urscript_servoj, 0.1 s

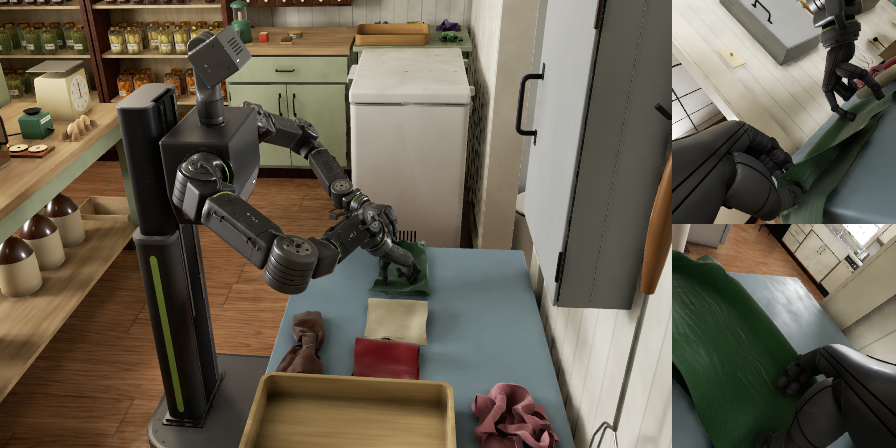R joints 72 40 -92 111 38 -64 66, 516 -83 773, 0 -1 -100, 96 28 0, 46, tips 12 10 104, 20 69 105, 5 69 105, -8 34 55, -18 33 50. L joints 35 62 -73 120 133 23 -76, 482 116 790, 54 -41 -73, -58 44 -68, 7, tips 13 -30 104, 20 -50 104, 6 -50 105, -8 -34 55, -18 -34 48. Torso joints 618. Base. Camera 561 -1469 1675, -13 87 -47, 99 13 -3
servoj([1.2522, 0.7031, -1.6006, 1.9383, 0.6685, -1.1243, 1.1513]) # right
rq_move(109) # right
set_thumb([0.012, 0.010, 0.104]) # right
set_index([0.020, 0.069, 0.105]) # right
set_middle([0.005, 0.069, 0.105]) # right
set_ring([-0.008, 0.034, 0.055]) # right
set_little([-0.018, 0.033, 0.050]) # right
servoj([0.6143, 1.0792, -1.2692, 2.1002, 2.3203, 0.3934, -1.3270]) # left
rq_move(232) # left
set_thumb([0.013, -0.030, 0.104]) # left
set_index([0.020, -0.050, 0.104]) # left
set_middle([0.006, -0.050, 0.105]) # left
set_ring([-0.008, -0.034, 0.055]) # left
set_little([-0.018, -0.034, 0.048]) # left
set_torso([0.618])
set_base([0.000, 0.000, 0.0000])

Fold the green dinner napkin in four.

servoj([1.2517, 0.7023, -1.6011, 1.9359, 0.6697, -1.1233, 1.1504]) # right
set_index([0.020, 0.068, 0.105]) # right
set_middle([0.005, 0.071, 0.106]) # right
set_little([-0.018, 0.033, 0.049]) # right
servoj([0.5737, 1.1122, -1.2298, 2.1086, 2.2489, 0.3400, -1.2623]) # left
rq_move(203) # left
set_thumb([0.013, -0.023, 0.104]) # left
set_index([0.020, -0.055, 0.105]) # left
set_middle([0.006, -0.056, 0.105]) # left
set_little([-0.018, -0.033, 0.049]) # left
